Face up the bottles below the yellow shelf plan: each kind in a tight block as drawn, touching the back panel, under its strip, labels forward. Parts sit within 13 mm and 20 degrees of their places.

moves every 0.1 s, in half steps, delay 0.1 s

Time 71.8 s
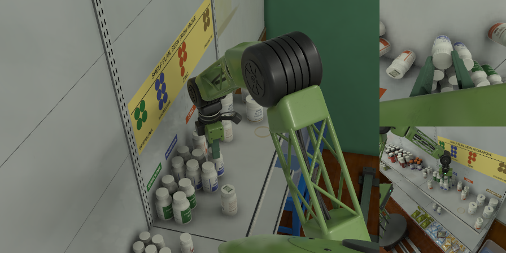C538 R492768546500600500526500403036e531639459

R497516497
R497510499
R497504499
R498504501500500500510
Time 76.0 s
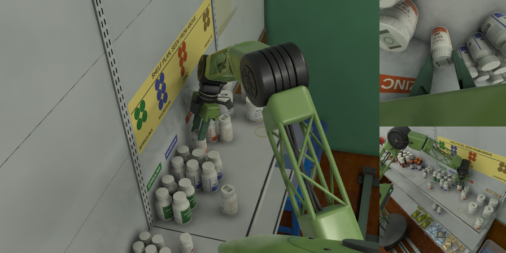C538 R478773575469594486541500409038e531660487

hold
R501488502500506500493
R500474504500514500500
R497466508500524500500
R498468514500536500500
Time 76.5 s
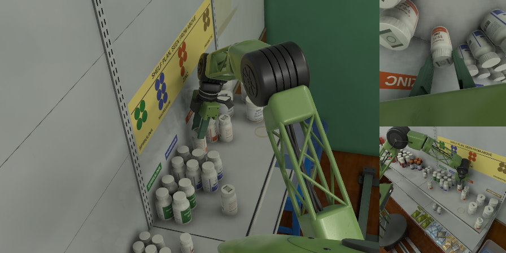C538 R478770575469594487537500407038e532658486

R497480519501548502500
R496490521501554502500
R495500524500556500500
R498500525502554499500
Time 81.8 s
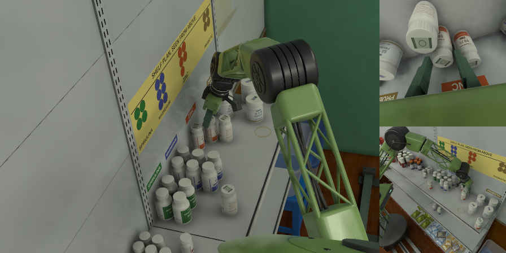C538 R488772594469594514460500409047e537659488

R500500500500500500485
R500500500
hold
hold
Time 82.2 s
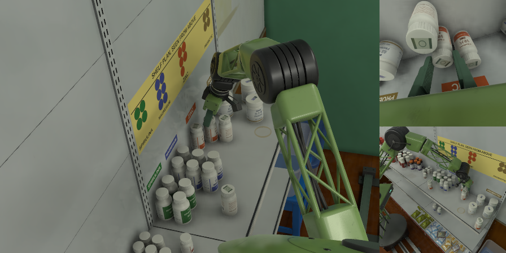C538 R488773594469594514460500409038e537659488

hold
R500500500500500500492
hold
hold
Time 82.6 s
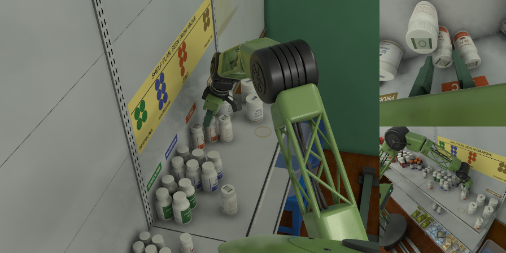C538 R488773594469594514460500409038e537659488

R497490508500498500500
R493480514500496500500
R483472516500496500500
R473468514500494500500
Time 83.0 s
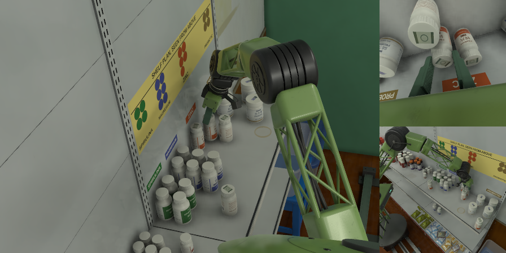C538 R487771596469594513461500408038e537659488

R473478508500494500500
R479492503500496500500
R489500500
hold
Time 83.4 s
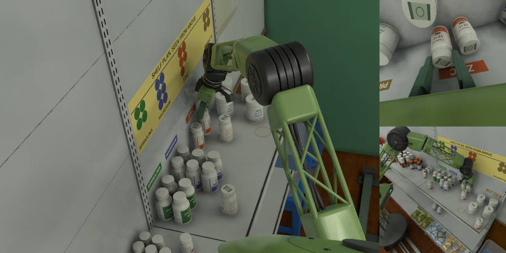C538 R482766598468594512464500407038e534661489

hold
hold
R502510499
R503520497
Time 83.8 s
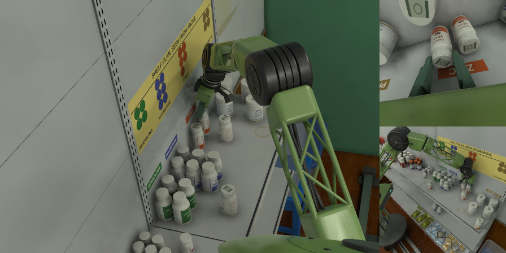C538 R482766598468594512464500407038e534661489

R499526498
R496522500
R496516500
R497510499
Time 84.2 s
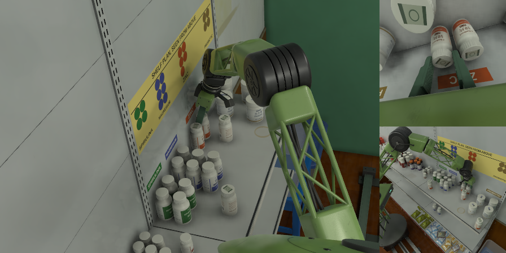C538 R481771598468594512464500407038e533662490

R500506500
R500504500500500500510
R500502500500500500506
hold
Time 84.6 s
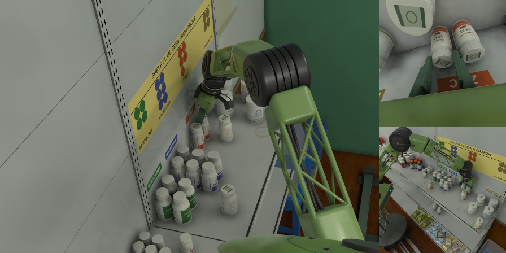C538 R481773597468594512464500407040e533663491

hold
hold
hold
R500484500
R501464497500498500500
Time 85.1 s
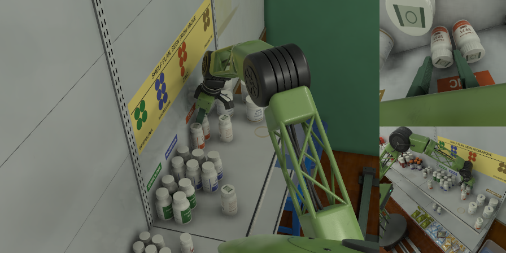C538 R481773597468594512464500407044e533663491

R503446483500490500500
R507442466499480498500
R512456438498468496500
R516480414499456494506
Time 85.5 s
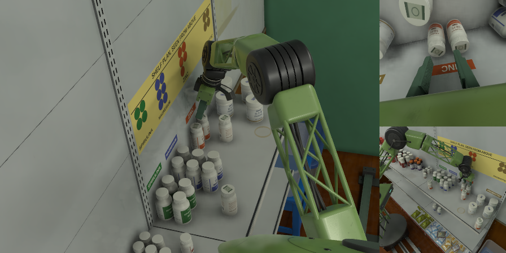C538 R482762592468594509474500403044e535658486

R519496395499448494500
R523500385499444494500
R525500379499442494500
R524500378499442494500
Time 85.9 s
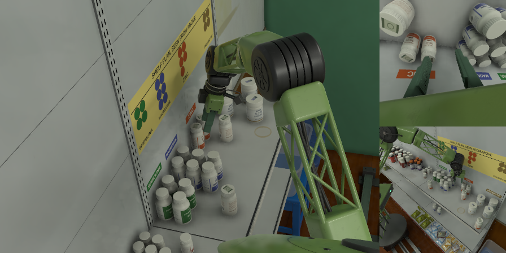C538 R487760570471596497512501401050e537648475

R522500378501442493500
R524500378501442493500
R524500378501440493500
R525502379501442493500
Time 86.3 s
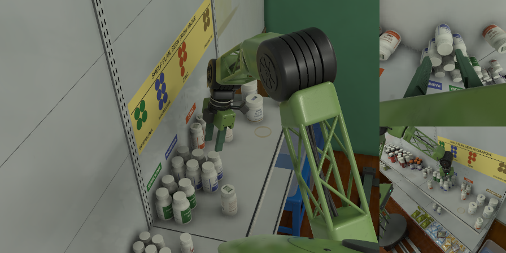C538 R492760544479597488552501415050e539638461

R525500379502442495500
R526500381504442494500
R521508394505446496500
R517518411503452497500
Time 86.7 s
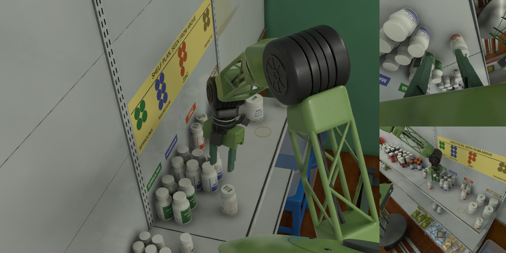C538 R497761519489598484583501444050e540630446

R514526439501464497500
R507526462501478497500
R503518483
R502506495500498500500
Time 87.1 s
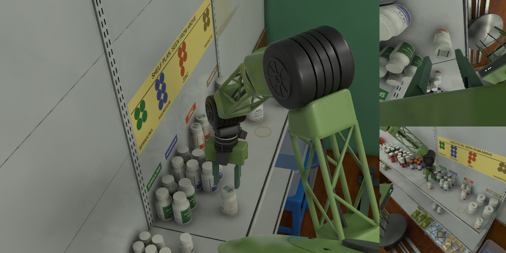C538 R500766507494599484593500464050e540627439

hold
hold
R500512500
R500524500
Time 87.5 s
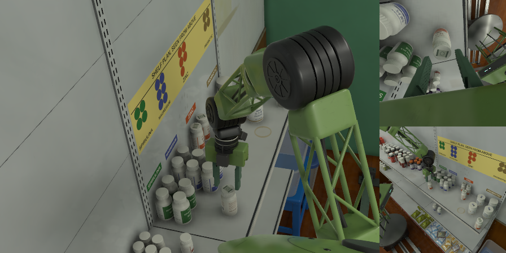C538 R500766507494599484593500464050e540627439

R501530502
R502526499
R502518499
R500510500
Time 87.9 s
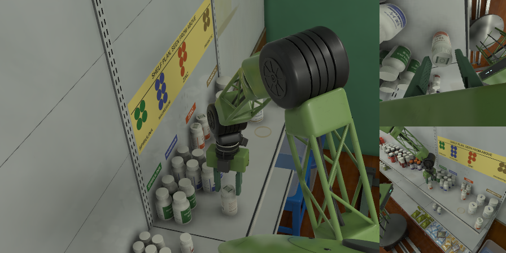C538 R500772507494598484593500464050e539628442

hold
hold
R500500500500500500482
hold
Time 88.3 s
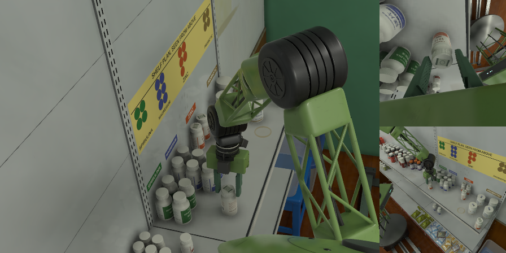C538 R500773507494598484593500464049e538629443

hold
hold
hold
R500500500500500500492
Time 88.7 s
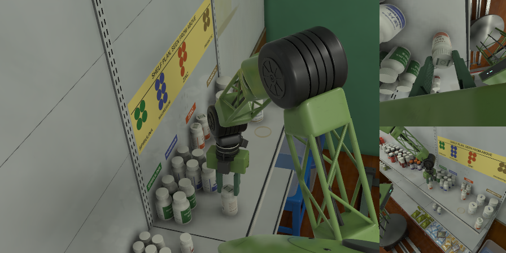C538 R500773507494598484593500464038e538629443

hold
hold
R504486509500506500500
R511472519500514500500
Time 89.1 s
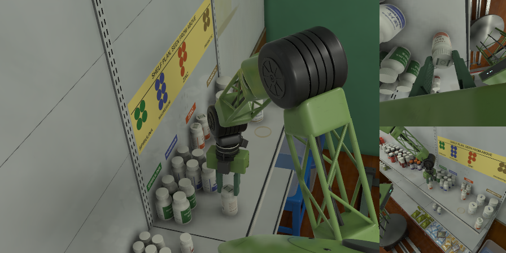C538 R500772507494598484593500464038e538629443

R521468537500530500500
R526474554500542500500
R530486577500552500500
R531494594500558500500
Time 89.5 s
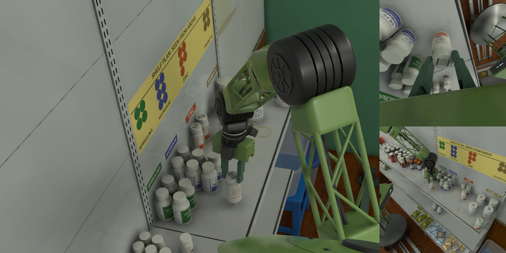C538 R505766516490598486582500442038e542628443

R526500607500560500500
R518500615502558499500
R502502617502556499500
R486502620500556500500
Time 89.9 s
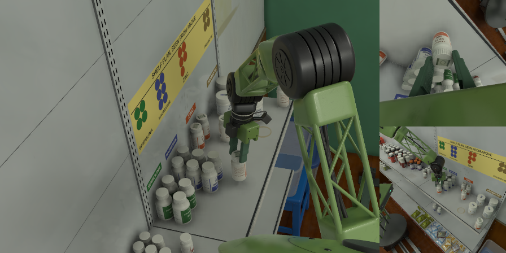C538 R509766540485599491550500413038e545633455

R469500617501556502500
R455500610503558501500
R446500599502558499500
R439500589502558499500
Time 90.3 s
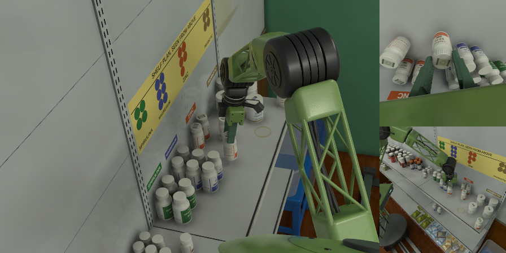C538 R502766564483598498509500400038e542643469

R440500571502556499500
R449500553503550501500
R463502536501536502500
R477504521501522502500
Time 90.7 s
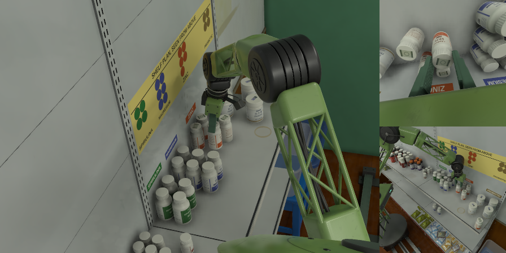C538 R491766578484599505471500404038e535650477

R487502510
hold
R500500500500500500500
hold
hold
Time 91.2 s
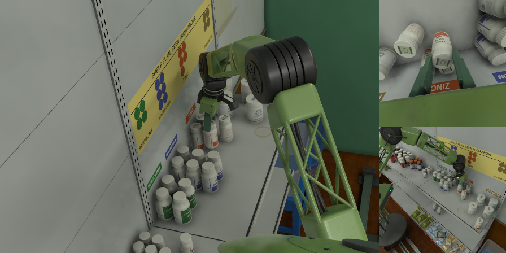C538 R489767580483598506465500406038e534652479

R502502499
R504506500
R504512500
R502514499
R498518501
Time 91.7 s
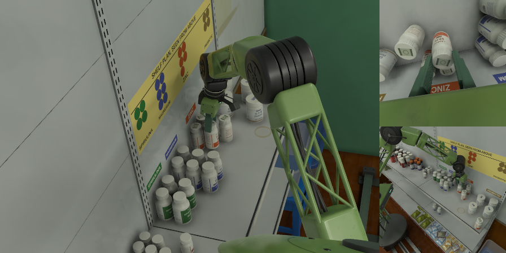C538 R490769580483598506465500406038e534652479

R496518502
R497516503
R497510503
R499506503
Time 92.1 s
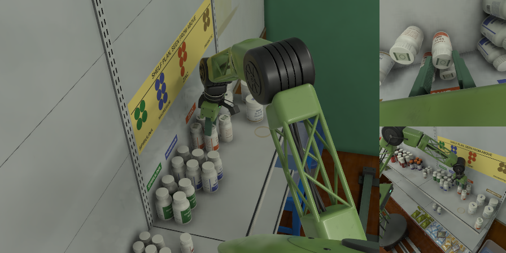C538 R489772580484598506465500406038e533654481

R498504501500500500510
R500502500500500500509
hold
hold
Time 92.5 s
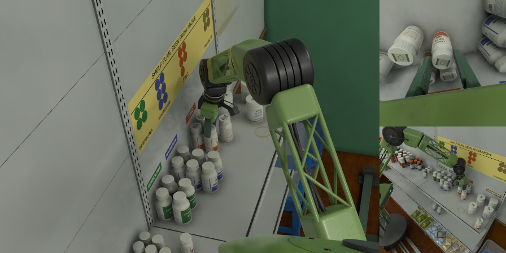C538 R489773580483598506465500406047e533654481

hold
hold
R500484500
R500470500500500500503
R502468499
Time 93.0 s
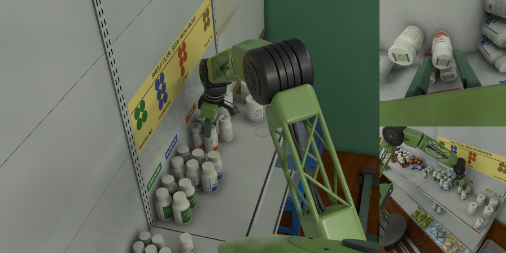C538 R489772581483598506465500406047e533654481

R503476501499496498500
R508488508498486496500
R515496513499474494500
R522502521499460492500
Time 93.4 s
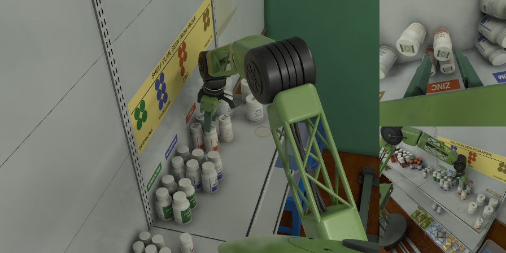C538 R490766581484599505469500405050e534653480

R529500526498448490500
R535500530499442487500
R536502532501442487500
R533500529503448488500
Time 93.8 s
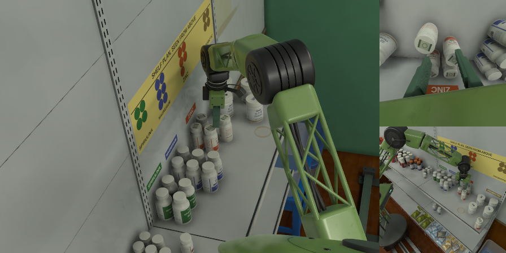C538 R496767586491600499504500400050e534658486

R527500527504454489500
R519500518503466492500
R511502510502480495500
R506500504501490497500
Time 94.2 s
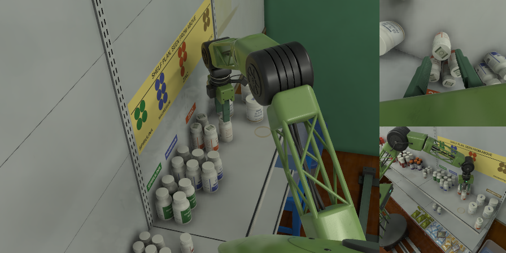C538 R501767592499600500537500407050e534661489

hold
hold
hold
R500508500
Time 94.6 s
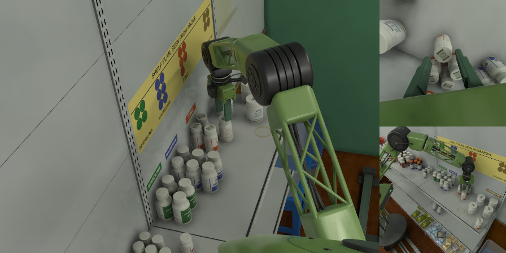C538 R502767592500600500541500409050e534661489

R502520499
R502528499
R500526500
R500518500
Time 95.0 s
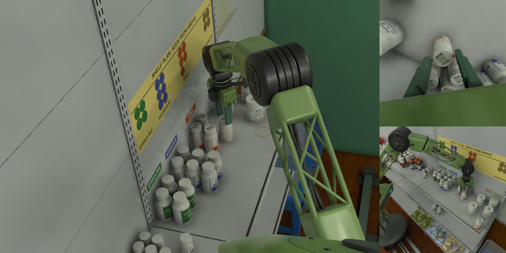C538 R503771592500600500541500409050e534662490

R500510500
hold
R500502500500500500482
hold
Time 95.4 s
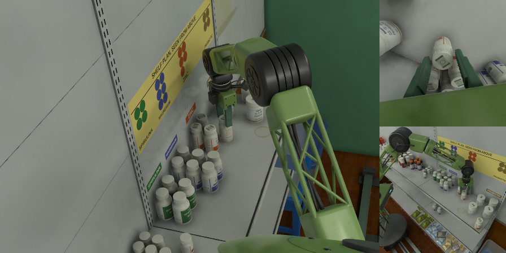C538 R503773592500600500541500409050e534663491

hold
hold
hold
R500500500500500500492
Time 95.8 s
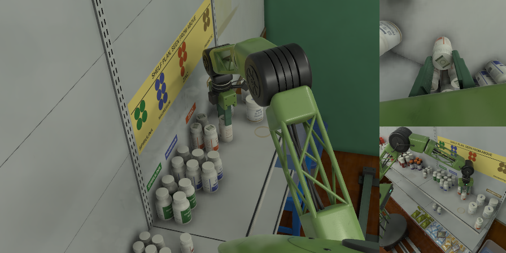C538 R503773592500600500541500409038e534663491

hold
hold
R501484497500508500500
R502472495500516500500
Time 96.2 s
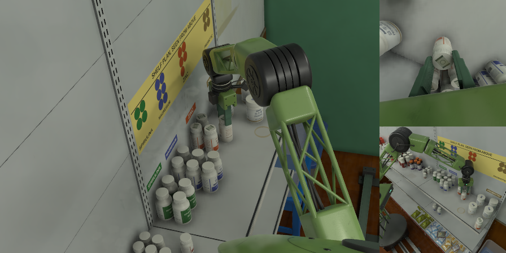C538 R503773592500600500541500409038e534663491

R504468489500530500500
R507476486500542500500
R509486481500552500500
R509496476500558500500
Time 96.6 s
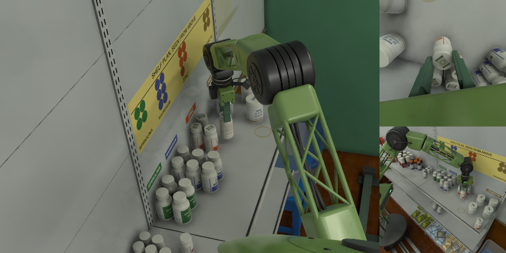C538 R504767590500600500517500401038e535660488

R506500475500560500500
R507498471500560500500
R501498469500562500500
R500500470497562499500
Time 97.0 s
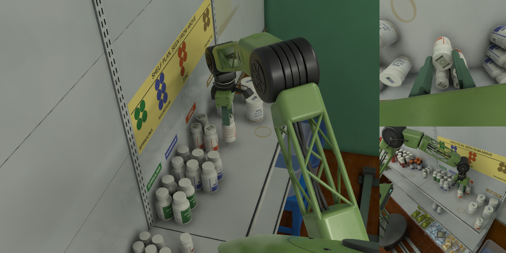C538 R505767584500600501472501404038e536655484

R494500472497560499500
R493498475500560500500
R490498478500562500500
R490500483500560500500
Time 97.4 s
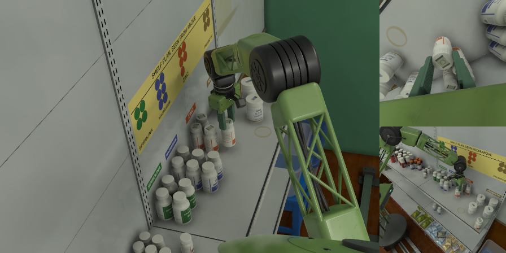C538 R504767578500600500433500426038e536652480

R488502488500556500500
R489500490500548500500
R492500492500536500500
R496502495500522500500
